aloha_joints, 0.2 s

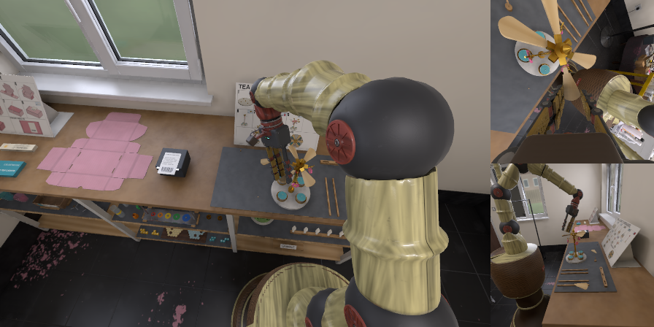R joints -16 4 31 91 -9 83 72, 433 73 247, -43 -28 -86, -68 -53 51, 36. Torso joints 185. Base. Camera 49 195 865, 57 1 -82, 2 -100 0
[-0.277, 0.075, 0.540, 1.586, -0.149, 1.457, 1.255, 0.27, 0.185, 0.000, 0.000, 0.000]

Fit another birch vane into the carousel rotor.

[-0.269, 0.081, 0.540, 1.581, -0.154, 1.454, 1.248, 0.21, 0.185, 0.000, 0.000, 0.000]
